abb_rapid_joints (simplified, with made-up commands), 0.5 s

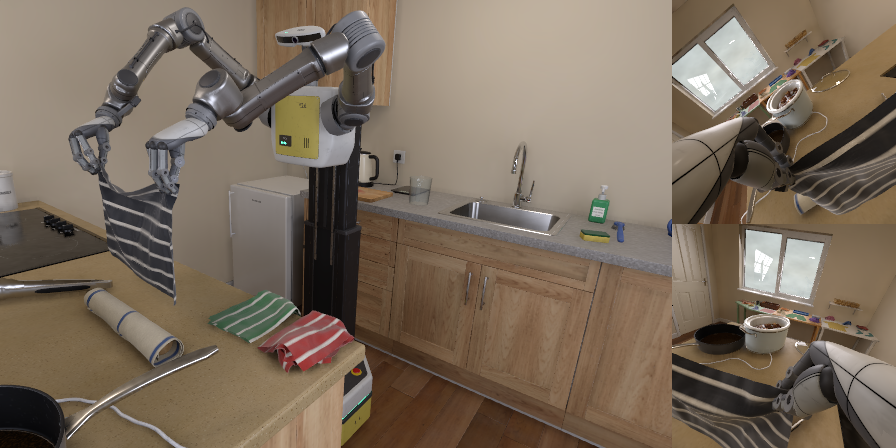R joints 127 29 -148 81 -154 -3 -13, 783 -78 1228, 8 42 -90, 100 0 9, 0, tips 17 44 135, 25 54 136, 7 54 136, -11 51 131. L joints 109 60 -122 99 62 -36 82, 783 253 1227, 9 0 -100, -100 0 -9, 0, tips 18 -45 135, 27 -55 136, 6 -54 136, -11 -52 132. Torso joints 888. Base. Camera 1222 1023 1400, -77 -58 -28, -61 79 4
T_ROB_R: MoveAbsJ [126.7,29.0,-147.6,81.4,-154.3,-2.9,-13.5], v10, fine, tool0;
T_ROB_R: g_MoveTo 0.0;
T_ROB_R: Set_thumb [17.3,43.6,135.3];
T_ROB_R: Set_index [25.4,54.0,135.7];
T_ROB_R: Set_middle [7.3,54.1,135.7];
T_ROB_R: Set_ring [-11.4,51.5,131.2];
T_ROB_L: MoveAbsJ [108.5,60.0,-121.7,98.8,61.7,-36.2,82.3], v10, fine, tool0;
T_ROB_L: g_MoveTo 0.0;
T_ROB_L: Set_thumb [17.6,-45.4,135.5];
T_ROB_L: Set_index [26.8,-55.3,136.1];
T_ROB_L: Set_middle [6.4,-53.6,136.0];
T_ROB_L: Set_ring [-11.2,-51.5,131.7];
Set_torso [888.2];
Set_base [0.0,0.0,0.0];

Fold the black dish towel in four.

T_ROB_R: MoveAbsJ [126.5,29.2,-147.5,81.3,-154.4,-2.9,-13.6], v10, fine, tool0;
T_ROB_R: g_MoveTo 0.5;
T_ROB_R: Set_thumb [19.1,61.9,128.8];
T_ROB_R: Set_index [22.6,43.1,131.0];
T_ROB_R: Set_middle [6.5,49.0,133.5];
T_ROB_R: Set_ring [-11.4,51.4,131.2];
T_ROB_L: MoveAbsJ [108.6,59.8,-121.6,98.8,61.8,-36.4,82.4], v10, fine, tool0;
T_ROB_L: Set_thumb [19.5,-64.4,128.5];
T_ROB_L: Set_index [22.9,-43.5,131.1];
T_ROB_L: Set_middle [6.3,-48.9,133.2];
Set_base [0.0,-0.1,0.0];
